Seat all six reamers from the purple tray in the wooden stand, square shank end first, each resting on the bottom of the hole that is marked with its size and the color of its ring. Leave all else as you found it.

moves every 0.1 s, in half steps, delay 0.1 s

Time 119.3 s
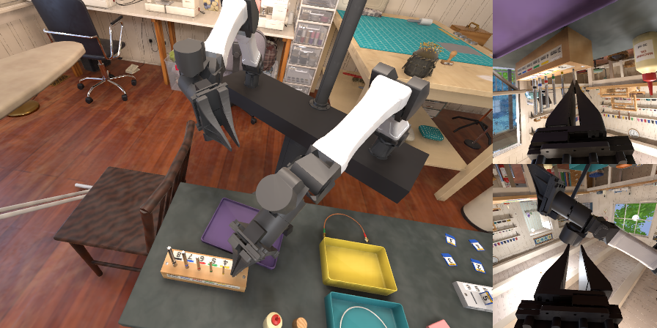C546 R500580336556508417583484554017 L503620286441557443570500428002

L508550506
L508546506
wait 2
L511544505505500494512
hold
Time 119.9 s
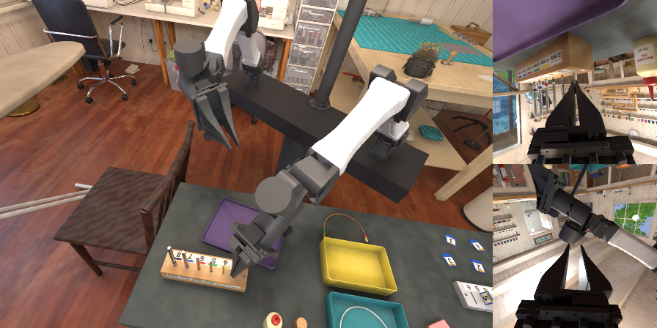C546 R500579336556508417583484554017 L503621286441557443569500428002

hold
hold
R501472516492498503500 L511516510501500498500
R500462533487496505500 L514470518496498505500
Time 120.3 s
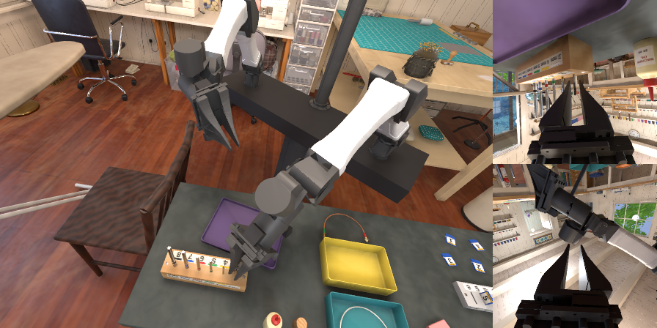C546 R500579336556508417583484554017 L503622286441558443569500428014

R500456555484496506500 L527440531495498506500
R501450573483496507500 L544414543
R503446583483498507540 L561400558498498504540
R505448587483498507540 L571394569499498502540
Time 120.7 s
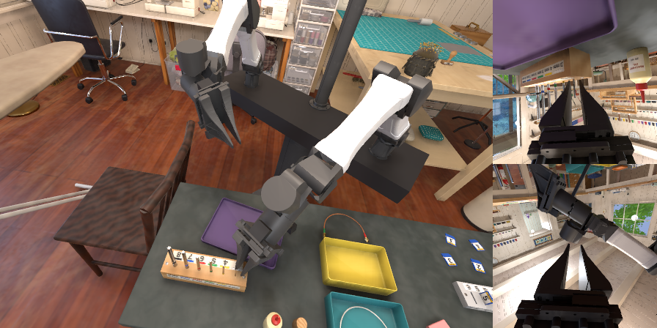C546 R501580343556508418582483555018 L509620291442559444569500428014

R510458587486498507540 L575398575501498498540
R511474583489498504526 L578408579502498496537
R510486571494498504500 L568424572502500496500
R508492557496500503500 L551440555501500498500
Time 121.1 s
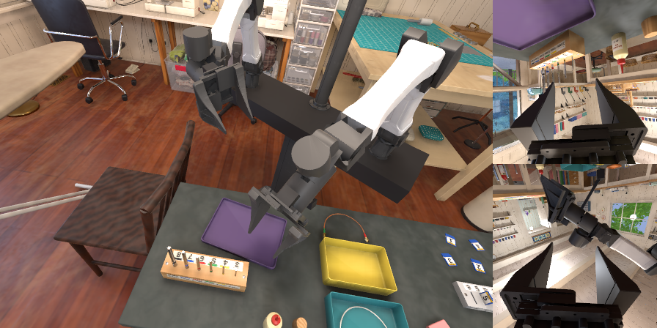C546 R502578355556507417582485555075 L518605301441557443570500428075

R503490539496500503500 L534460536500500500500
L520480523
R498482514
L511500514504498497500
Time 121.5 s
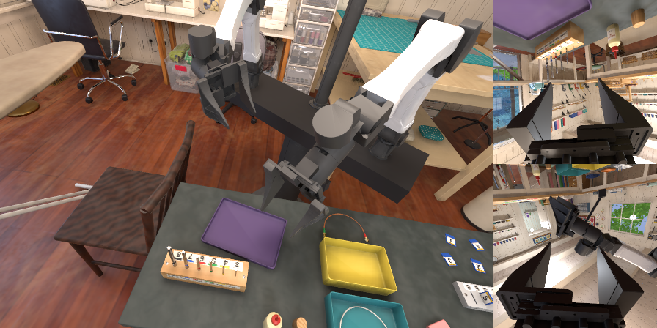C546 R503579360556508418582483554075 L523598305440556443569500428075

hold
hold
hold
hold
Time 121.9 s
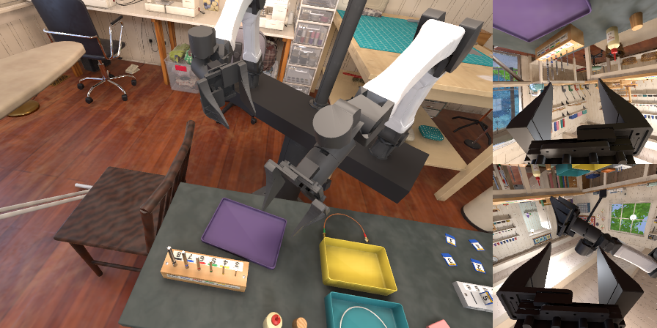C546 R503580360556508418582483554075 L523599305441557443569500428075

R497478507
hold
hold
hold
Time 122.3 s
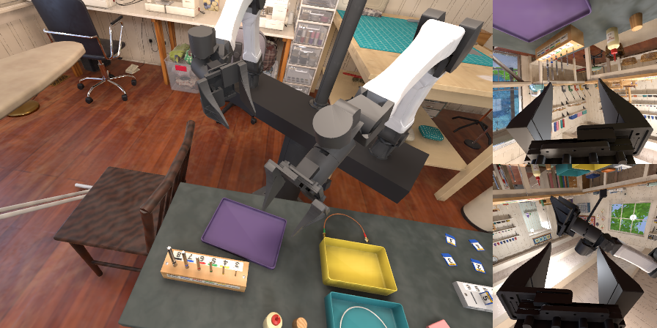C546 R503580360556508418582483554075 L523599305441557443570500428075

hold
hold
hold
hold
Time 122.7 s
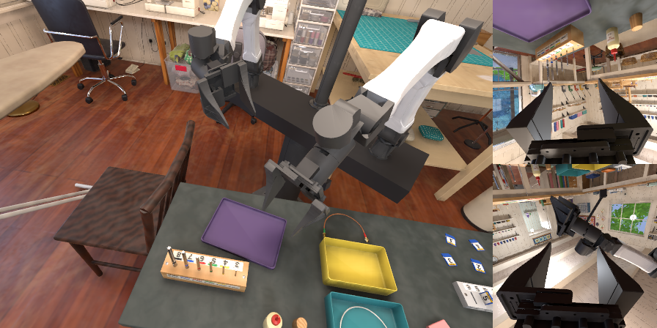C546 R503580360556508418582483554075 L523599305441557443570500428075

done
